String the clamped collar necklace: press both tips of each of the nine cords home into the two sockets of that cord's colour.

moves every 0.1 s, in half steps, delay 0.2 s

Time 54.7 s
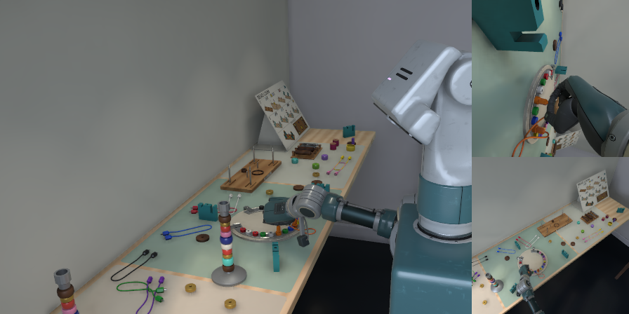C518 R523663576513566574402498519000t517540605i520550606m506545563r490543556l478541551e610636495

R500510496i505478481
R498500496
R498490496
R498490495
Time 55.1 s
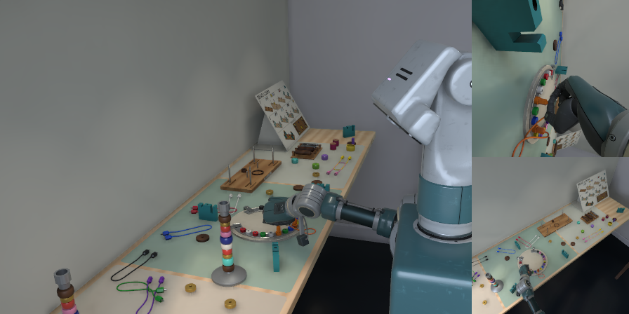C518 R523663576514567573402499520000t517540605i520550606m506545563r490543556l478541551e610636496

R500492496
Rt504523483i505479482
Rt504521485i505481484
hold
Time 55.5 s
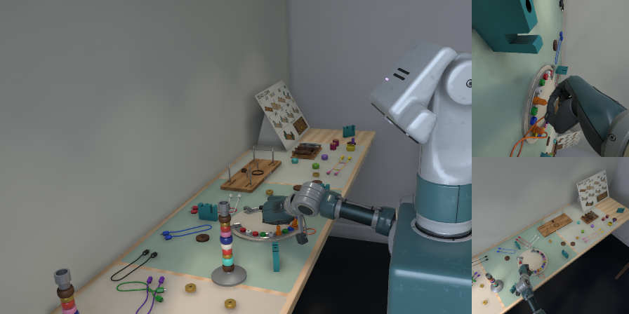C518 R522663576515567573402500520000t517540606i520549607m506545563r490543556l478541551e610635496

R502498497t503515489i503487489m500500502r500499502l500500501
R502500497t501502497i500502497m500499507r500499504l501498505
Rt500491500i498514500m500500507r500497507
R501498498t501489501i498515501m500500505r500498507l501498507
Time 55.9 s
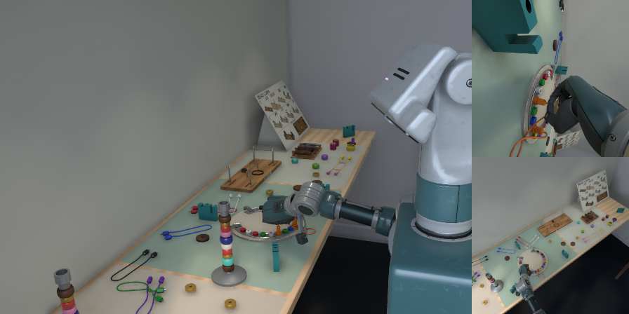C518 R522663576515567573402500520000t517539606i519550607m506545563r490543556l478541551e610635496

R501490498t500489502i498513502m500500502r500499505
R499482497t500496501i499504501m500500502l500500503
R494470494497502501500m500499504r500500502
R487458490492504502500
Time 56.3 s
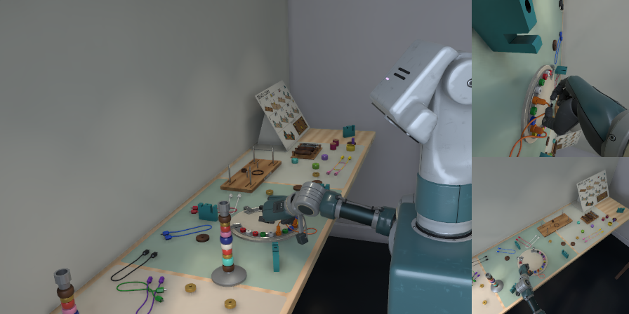C518 R522662576515567573402500520010t518529607i517565608m506544570r490540564l479539558e610635496

R474444485486506504500m500500502
R460434482484508505500
R447426477477512508500
R441426474473514508500
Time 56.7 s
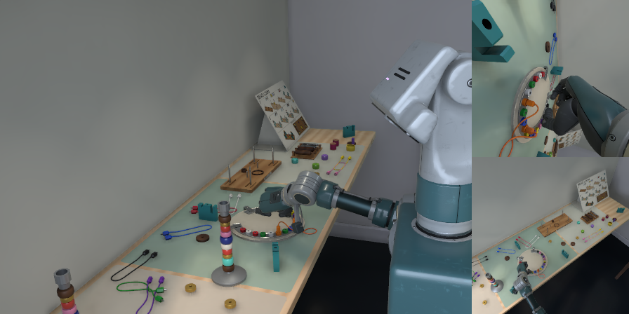C518 R520654574516571569403500522010t517529607i517565608m506543574r490540566l479539559e608631500

R443432475474514509500
R448442478476514510500
R458456481482510508500
R469466485485506506500
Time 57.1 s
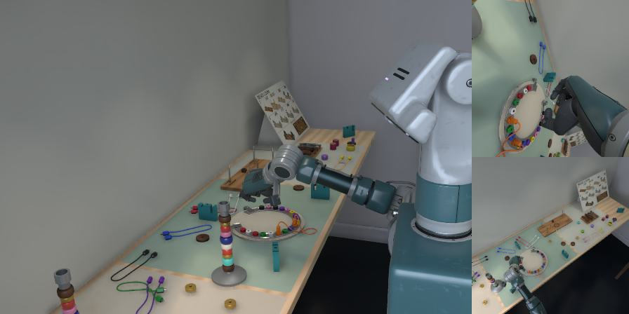C518 R508641569518582555405500532010t517529607i517565608m506543574r490540566l479539559e596622508

R483480490493504505500
R494490494
hold
R502498497500500500500
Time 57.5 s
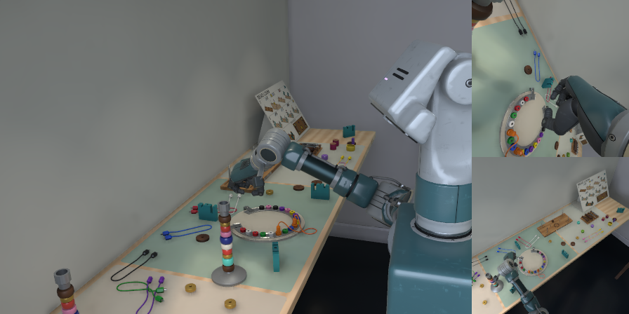C518 R501634566518588544407500537010t517529607i517565608m506543574r490540566l479539559e586621510

hold
hold
hold
hold
B502498500
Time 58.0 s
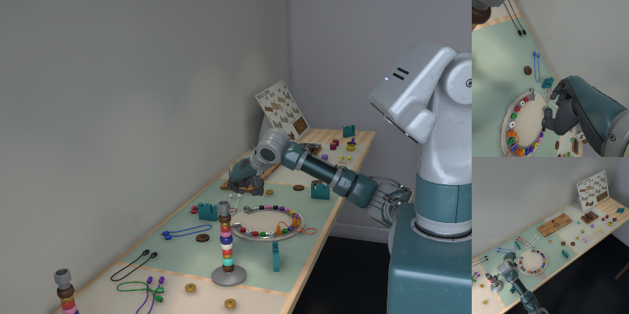C518 R501634566518588544407500538010t517529607i517565608m506543574r490540566l479539559e586621510

B506491500
B512480501
B519470501
B525462501
B528458501
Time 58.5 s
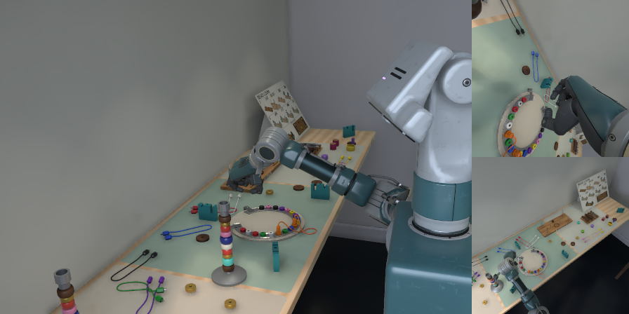C518 R501633569518588544407500538010t517529607i517565608m506543574r490540566l479539559e585622514

B529456502
B528457502
B526460501
B522466500
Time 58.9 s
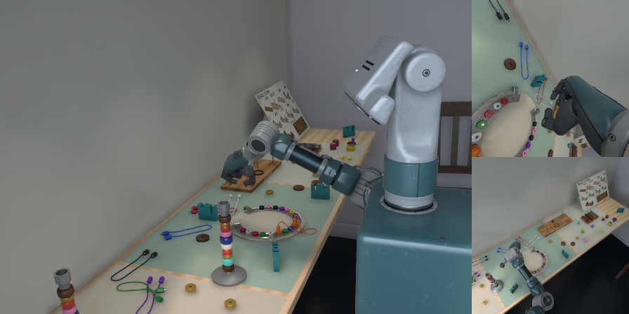C518 R496634590517588544407500537010t517529607i517565608m506543574r490540566l479539559e581622533

B516475500
B510485501
hold
hold
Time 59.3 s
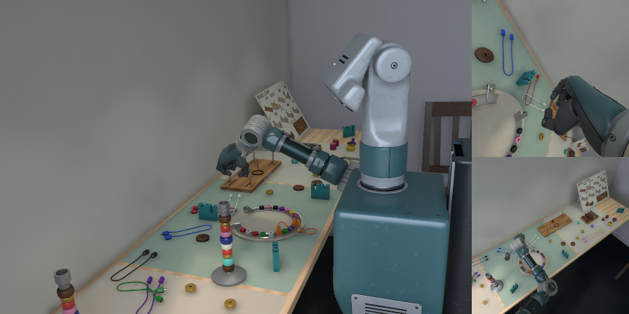C518 R492634607517588544407500537010t517529607i517565608m506543574r490540566l479539559e577621551

hold
hold
hold
hold
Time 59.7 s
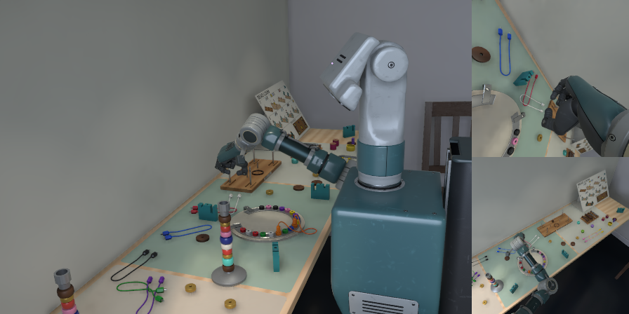C518 R491633607517588544407500537010t517529607i517565608m506543574r490540566l479539559e576621552

hold
hold
R489504491495504502500
R473514487488508505500
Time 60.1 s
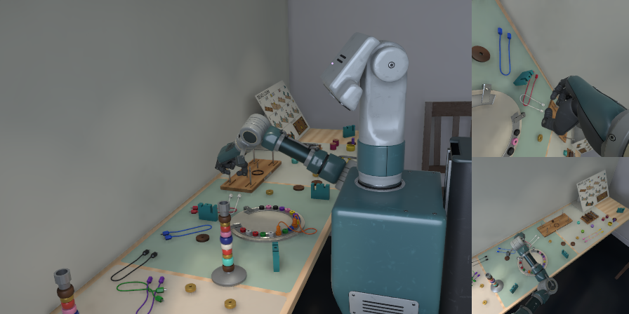C518 R491634608517588544407500537010t517529607i517565608m506543574r490540566l479539559e576621552

R452524480481512510500
R439530474473514515500
R418540465466520520500
R404548459459524523500
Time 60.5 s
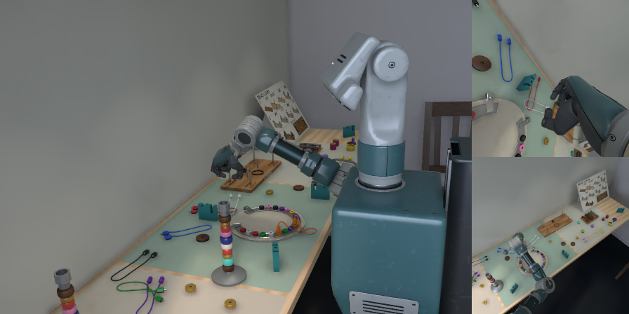C518 R486637605516592536409500542010t517529607i517565608m506543574r490540566l479539559e570624552

R395552454457526526500
R397554455458526529500
R405558458463524529500
R413560462468522528500
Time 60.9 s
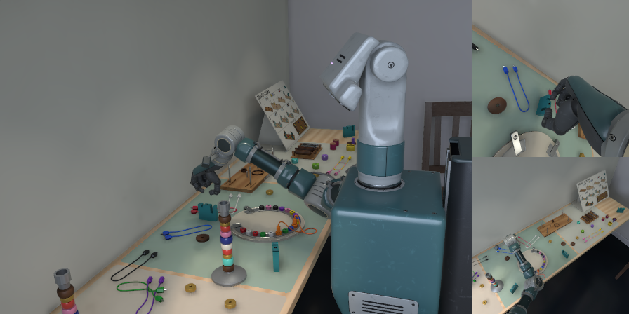C518 R466647597505600507417500556010t517529607i517565608m506543574r490540566l479539559e552631547

R428556469476518523500
R445548476482514520500
R464538482489510515500
R480530486492506509500
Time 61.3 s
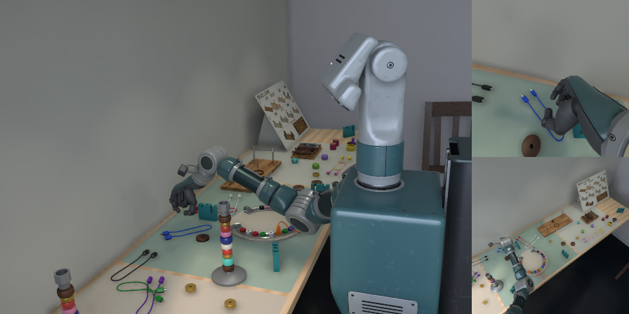C518 R447659588486598484427501568010t517529607i517565608m506544574r490540566l479539559e540637539

R491516492497504505500
hold
R501500498
hold
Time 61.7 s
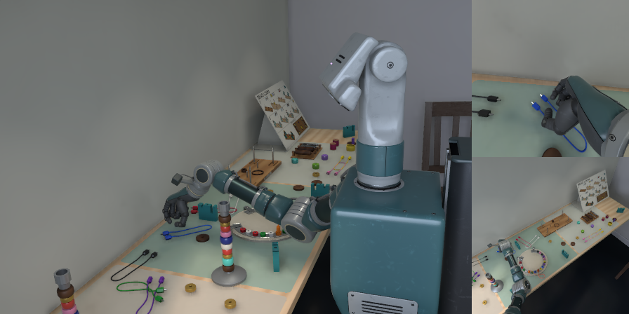C518 R441665585478595478431500572010t517529607i517565608m506544574r490540566l479539559e537640536

hold
hold
R499498502500502500500
R496500507
R493506512500504500500
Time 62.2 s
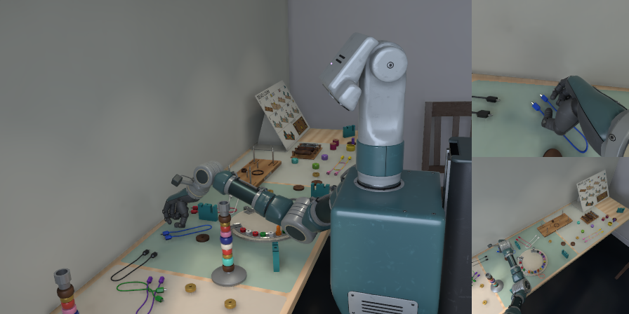C518 R441666585478595479431500572010t517529607i517565608m506543574r490540566l479539559e537640536

R492512514500506500500
R494520510
R496522507500504500500
R499526502
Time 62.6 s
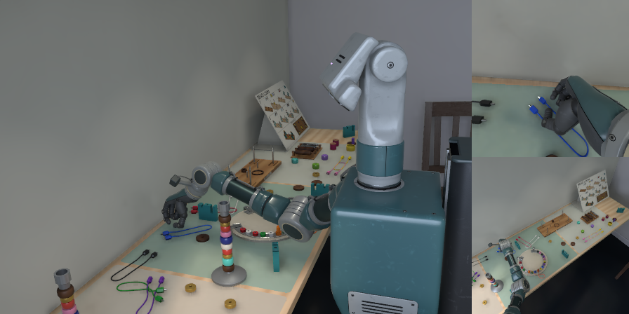C518 R440667588477595479433500574010t517529607i517565608m506544574r490540566l479539559e535639535

R500524500
R502522497
R502514497
hold
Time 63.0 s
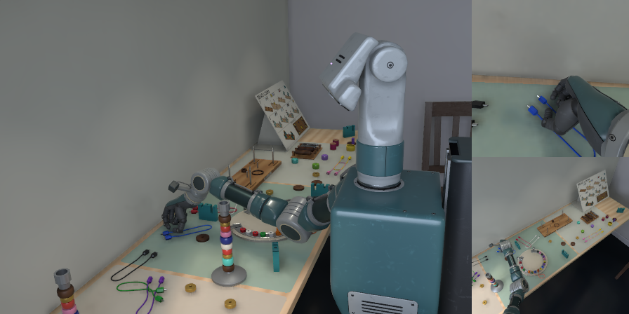C518 R439673589477595479434500575010t517529607i517565608m506544574r490540566l479539559e534640535

hold
Rt500503500i501497500
Rt500505500i501494500
hold
Ri501494500
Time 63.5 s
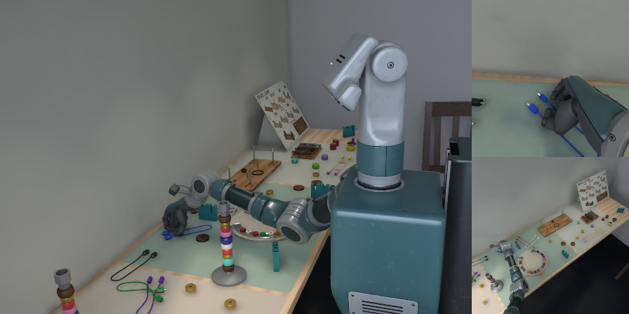C518 R439674589477595479434500575010t518529607i518565608m506544574r490540566l479539559e534640534

Ri501494500
Rt499502500i500494500
Rt499502500i500494500
Rt500503500i501495499
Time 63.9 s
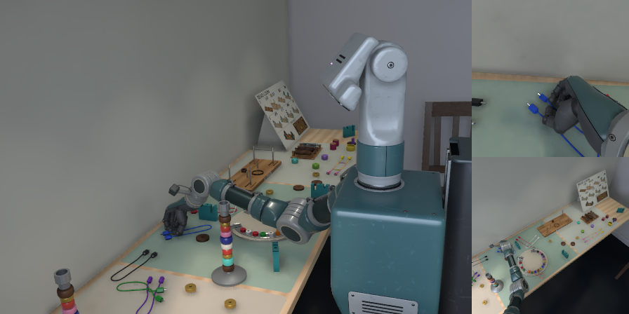C518 R439674589477595479434500575001t518534607i519557608m506544574r490540566l479539559e534640534

Rt500503500i501495499
Rt500504500i501495498
hold
Rt500505500
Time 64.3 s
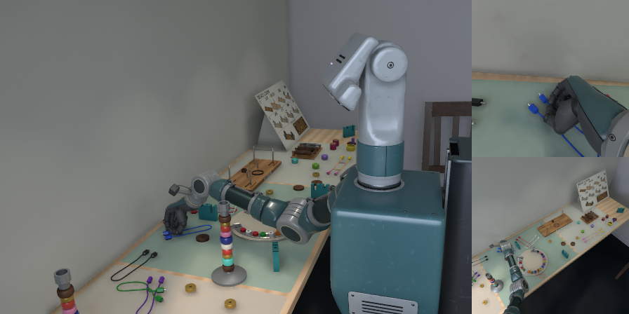C518 R439674589477595479434500575000t518536606i520551608m506544574r490540566l479539559e534640534

Rt501506497i501494496r500500499
Rt502515490i503485488m500500497r500500497l500500498
R501494498t504524482i505478480
R500486496m500500497r500500497l501500497
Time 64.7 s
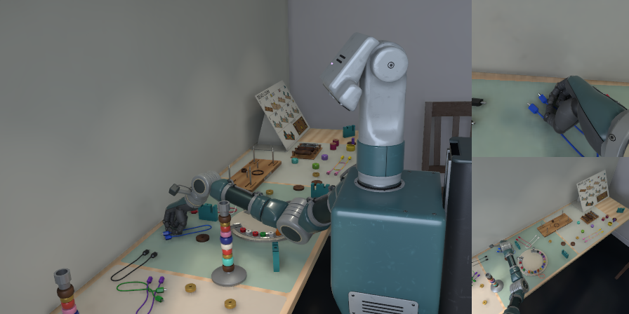C518 R439674589477595479434500575000t518538607i521550608m506544574r490540566l479539559e534640534

R500472496503500499500t503521485i504481483m500500497r500500497
R501460494505500496500t503517489i504484487m500500497r500500497l501501497
R501448494507500492500t502513493i503487491m500500497r500500497
R502438492510500490500t502512493i503488491m500500497r500500497l500500498
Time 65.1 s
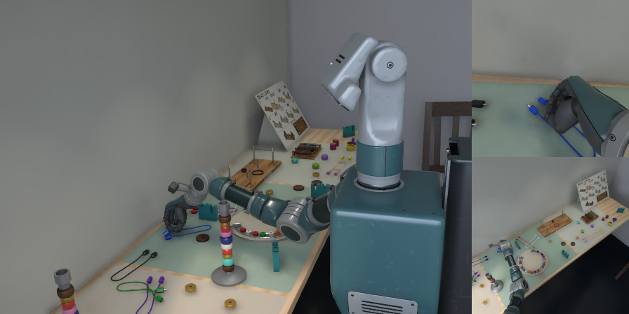C518 R439671589477595480434500575000t517539606i520549607m506544570r490540562l479539556e534640534

R503424490512500486500i503488491m500500497l500500498
R502410488514500483500t502514492i503487490m500500497r500501497l500500498
R501396487517500478500t503516490i504485488m500500497l500501498
R500386484521498475500t503519488i504483486
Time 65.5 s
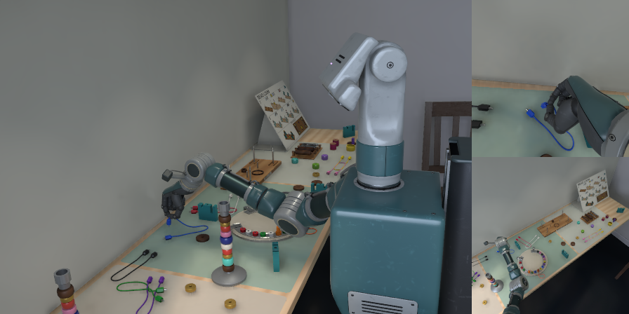C518 R439658588485598488434500575000t517539606i519549608m507544566r491540559l479540553e533636536

R500376484523498472500t504521485i505481483m500501498r499501499l500501499
R501370482528500467500t504523483i505479481l500501499
R505368482529500466500t505525481i506477479r499502499
R511374485529500466500t504522485i505480483l500501499
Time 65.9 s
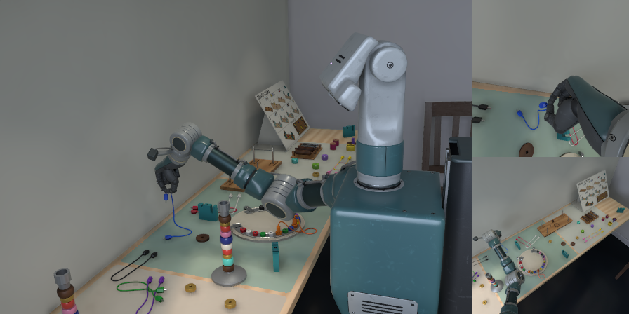C518 R440634586504600503434500575000t517539606i519549608m507544563r490541557l478541551e525624539

R523384492528500467500t503518488i504483486
R532392495527500469500t502514492i503486490m500501499r500501499
R545404502522502473500t502513493i503488491
R555414508520502477500
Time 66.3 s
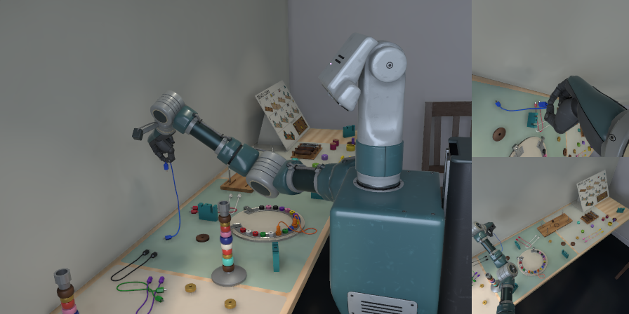C518 R444609585527593524434500575000t517539606i519549608m507545563r490543556l478542550e516608538

R567426515516502479500t502513492
R577434518515502481500m500499501
R589446525512504484500
R601456529510504487500e562494537
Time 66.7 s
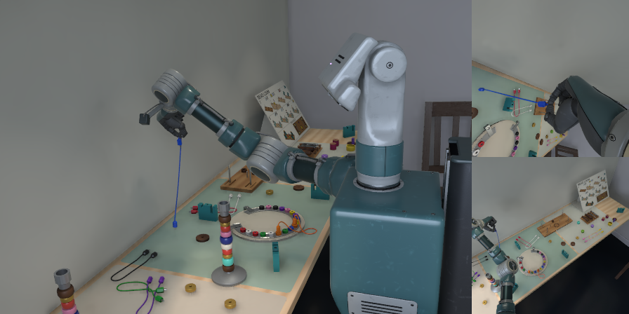C518 R456592589541584535435500576000t517539607i519549608m507546562r490543555l478542550e517598540

R611470535508504491500e577498543
R618478539506504494500
R620484540506506494500
R621486538504506493500
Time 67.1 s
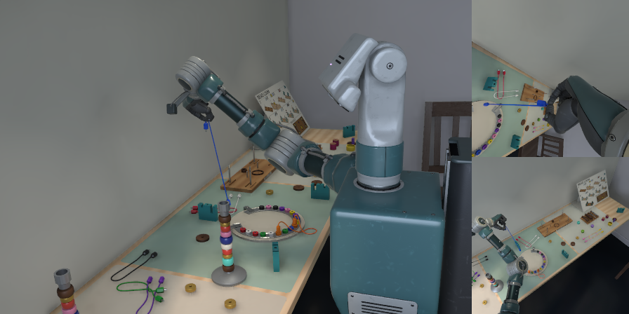C518 R477584596549577540437500578000t517539607i519549608m507545563r490543555l478542550e529597548

R621492538504504493500
R623496542505504496500
R623500542505504496500
R621502541504506493500
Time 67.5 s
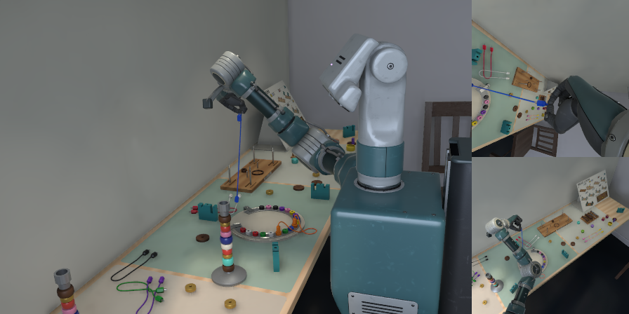C518 R502581606553574541439500580000t517539607i519549608m507545563r490543555l478542550e548598555

R615504537504506493500
R607506535503504495500e616480494
R598506530503502495500
R590504528505502496500t502514491i503486489
